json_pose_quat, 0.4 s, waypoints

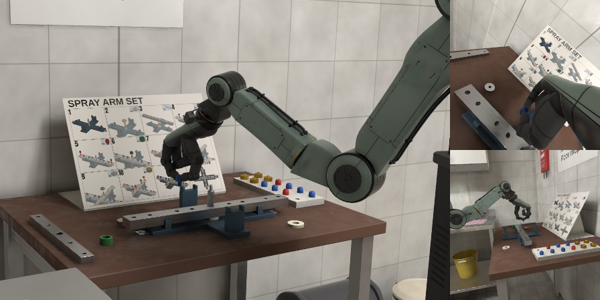R 504 459 102, 0 0 -100, 83 55 0, 3, tips 22 40 128, 24 71 130, 8 53 77, -14 51 68. Base. Camera -1057 664 487, 96 -19 -19, -19 -98 3
{"arm": {"position": [0.504, 0.459, 0.102], "rotation": [0.001, 0.474, 0.881, 0.000], "gripper": 0.003, "thumb": [0.022, 0.040, 0.128], "index": [0.024, 0.071, 0.130], "middle": [0.008, 0.053, 0.077], "ring": [-0.014, 0.051, 0.068]}, "base": [0.000, 0.000, 0.000]}

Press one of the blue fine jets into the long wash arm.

{"arm": {"position": [0.446, 0.525, 0.098], "rotation": [0.000, 0.526, 0.850, 0.000], "gripper": 0.000, "thumb": [0.023, 0.049, 0.124], "index": [0.026, 0.062, 0.126], "ring": [-0.014, 0.051, 0.067]}}
